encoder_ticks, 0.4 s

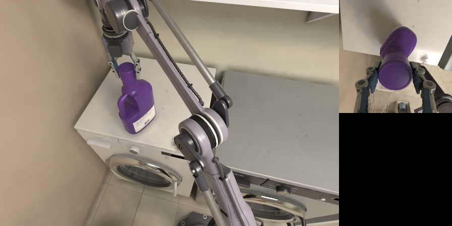R joints -4 41 67 -1 90 -141, 571 41 299, 0 -1 -100, -58 -82 0, 56. Camera 85 149 729, 51 -28 -82, -51 -86 -3
1999,2520,2811,2042,3069,449,56

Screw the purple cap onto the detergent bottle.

1999,2513,2829,2042,3070,449,46
